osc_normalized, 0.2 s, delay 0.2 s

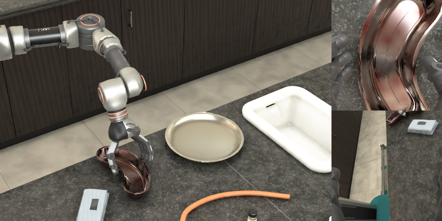R 602 -15 307, -23 87 -44, 91 2 -42, 126, tips 0 -75 145, 23 74 147, 0 74 147, -23 74 147. L 582 537 50, 42 2 -91, 4 -100 0, 96, tips 0 58 145, 23 -56 147, 0 -56 147, -23 -56 147. Camera 1702 -76 1189, -67 44 -59, 54 84 1

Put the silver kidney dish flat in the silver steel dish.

[0.000, 0.000, 0.000, 0.000, 0.000, 0.000, -1.00, 0.000, 0.000, 0.000, 0.000, 0.000, 0.000, 0.000, 0.000, 0.000, 0.000, 0.000, 0.000, 0.003, -0.002, -0.002, 0.000, 0.000, 0.000, -0.47, 0.000, 0.019, -0.006, 0.000, -0.003, 0.000, 0.000, -0.003, -0.001, 0.000, -0.003, -0.001]
